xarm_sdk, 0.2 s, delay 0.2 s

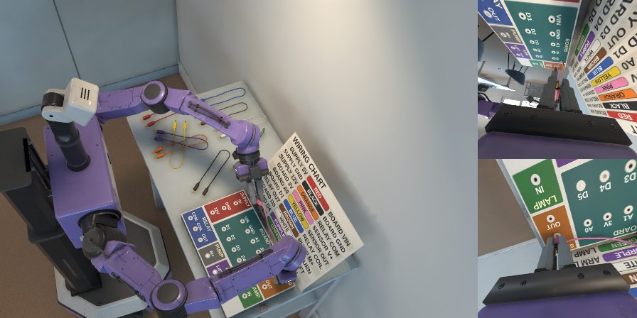R 544 -462 80, -1 0 -100, 3 100 0, 10. L 544 -237 192, 0 -71 -71, 100 0 0, 15. Base. Camera 206 -811 1454, 22 49 -84, 95 -32 6
right.set_servo_cartesian([544.3, -462.0, 80.3, -179.9, -0.8, 178.3])
right.set_gripper_position(94)
left.set_servo_cartesian([543.9, -237.4, 192.0, -179.8, 44.9, 90.2])
left.set_gripper_position(132)
base.move(0.0, 0.0, 0.0)

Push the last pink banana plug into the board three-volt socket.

right.set_servo_cartesian([544.8, -461.6, 67.8, -179.9, -0.7, 178.2])
right.set_gripper_position(0)
left.set_servo_cartesian([543.8, -237.6, 192.0, -179.9, 44.9, 90.2])
left.set_gripper_position(3)
